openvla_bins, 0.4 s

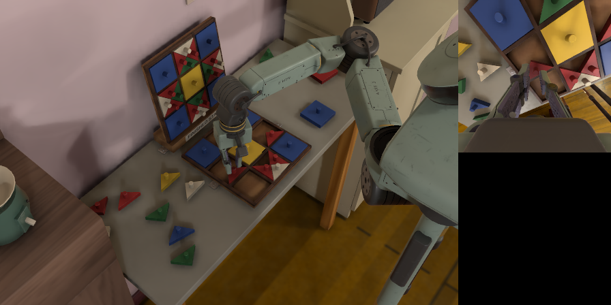R 9 26 1360, 1 63 77, 95 -24 19, 19. Base. Camera 1133, -1 -63 -77

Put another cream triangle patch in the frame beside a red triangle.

73 150 108 127 115 113 65 128 128 128
